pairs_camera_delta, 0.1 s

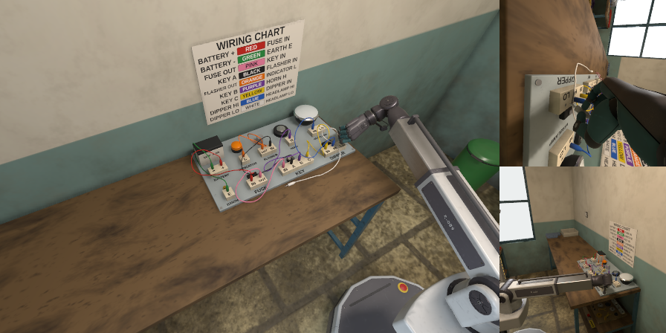R 391 -133 1111, -60 11 79, -53 68 -50, 0, tips 19 37 104, 20 56 103, 7 33 70, -8 29 64, -17 31 57. Base. Camera 841, -3 -65 -76

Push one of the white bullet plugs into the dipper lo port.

position x=-1 y=+0 z=+1 rotation rx=+0.4 ry=-0.8 rz=+0.7 thumb thumb_x=+1 thumb_y=+8 thumb_z=-4 index index_x=+1 index_y=-4 index_z=-2 middle middle_x=+0 middle_y=+0 middle_z=+0 ring ring_x=+0 ring_y=+0 ring_z=+0 little little_x=+1 little_y=+0 little_z=+1
